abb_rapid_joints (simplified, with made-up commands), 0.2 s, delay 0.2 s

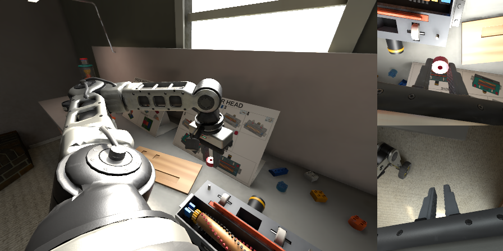R joints 103 98 -97 120 -88 96 -21, 302 -428 135, 0 0 -100, 69 -72 0, 15. L joints 66 98 -56 136 91 -89 57, 301 362 157, 16 5 -99, -30 95 0, 28. Torso joints 325. Base. Head 63 29. Camera 81 81 465, 40 78 -48, 89 -46 0
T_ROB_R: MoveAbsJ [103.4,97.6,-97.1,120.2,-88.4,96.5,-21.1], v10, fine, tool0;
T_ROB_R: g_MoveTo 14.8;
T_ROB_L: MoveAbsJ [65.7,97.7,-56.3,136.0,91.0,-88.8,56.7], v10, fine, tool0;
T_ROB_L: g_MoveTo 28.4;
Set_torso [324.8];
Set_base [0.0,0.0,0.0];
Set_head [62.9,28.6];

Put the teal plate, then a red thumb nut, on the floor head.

T_ROB_R: MoveAbsJ [103.4,97.8,-97.0,120.2,-88.4,96.4,-21.4], v300, fine, tool0;
T_ROB_L: MoveAbsJ [65.7,97.5,-56.3,135.9,90.9,-89.0,56.8], v300, fine, tool0;
T_ROB_L: g_MoveTo 0.4;
Set_base [0.4,0.1,11.4];
Set_head [62.8,28.6];
